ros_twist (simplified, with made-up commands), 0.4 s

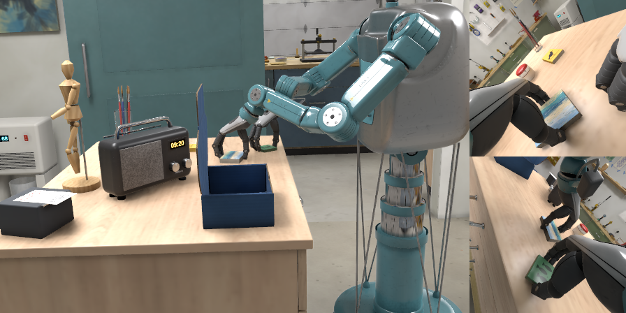R 454 -82 15, 1 0 -100, 86 51 1, 51, tips 15 12 124, 21 77 125, 4 79 125. L 566 23 14, 1 -1 -100, -97 23 -1, 62, tips 15 -6 124, 21 -83 125, 4 -84 125. Base. Camera 515 1662 439, 3 -97 -25, -100 -2 -4

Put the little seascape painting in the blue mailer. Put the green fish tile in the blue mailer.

right_twist: {linear: {x: 0.000, y: -0.001, z: 0.028}, angular: {x: 0.00, y: 0.00, z: 0.00}}
right_gripper: {position: 0.036}
right_thumb: {thumb_x: 0.000, thumb_y: 0.000, thumb_z: 0.000}
right_index: {index_x: 0.000, index_y: 0.000, index_z: 0.000}
right_middle: {middle_x: 0.000, middle_y: 0.000, middle_z: 0.000}
left_twist: {linear: {x: -0.001, y: 0.000, z: 0.038}, angular: {x: 0.00, y: 0.00, z: 0.00}}
left_gripper: {position: 0.045}
left_thumb: {thumb_x: 0.000, thumb_y: -0.011, thumb_z: 0.000}
left_index: {index_x: 0.000, index_y: 0.009, index_z: 0.000}
left_middle: {middle_x: 0.000, middle_y: 0.008, middle_z: -0.001}
cmd_vel: {linear: {x: 0.000, y: 0.000}, angular: {z: 0.000}}
